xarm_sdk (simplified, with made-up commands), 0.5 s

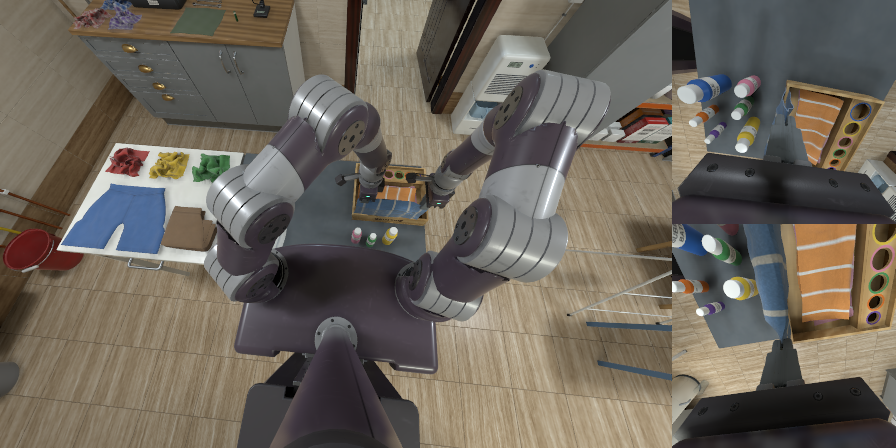R 361 -266 1022, -1 0 -100, 100 1 -1, 2. L 365 -60 1024, 0 0 -100, 100 0 0, 2. Base. Camera -2 4 1713, 36 4 -93, 9 -100 0
right.set_servo_cartesian([361.0, -265.6, 1022.3, -179.5, -0.1, 90.4])
right.set_gripper_position(20)
left.set_servo_cartesian([365.3, -60.5, 1024.3, 179.8, -0.2, 89.9])
left.set_gripper_position(20)
base.move(0.0, 0.0, 0.0)

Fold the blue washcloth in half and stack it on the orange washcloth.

right.set_servo_cartesian([340.3, -274.0, 993.2, -179.5, 0.0, 90.4])
right.set_gripper_position(6)
left.set_servo_cartesian([344.8, -70.8, 994.9, 179.9, -0.1, 89.9])
left.set_gripper_position(11)
